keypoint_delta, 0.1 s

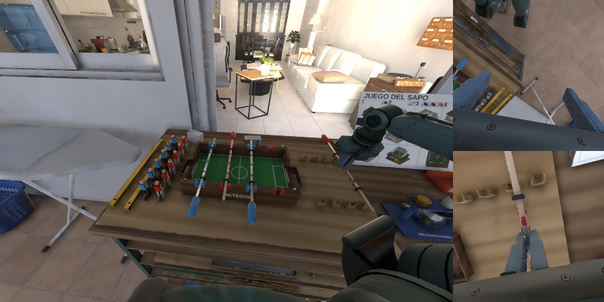R 423 403 441, 3 98 20, 99 -1 -11, 7. L -304 89 47, 0 100 0, -93 0 -38, 110. Base. Head -22 38. Camera 482, 0 61 79, 100 0 0

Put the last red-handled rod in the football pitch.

R449490506507500499493500501 L500500500 B500500500 E501500
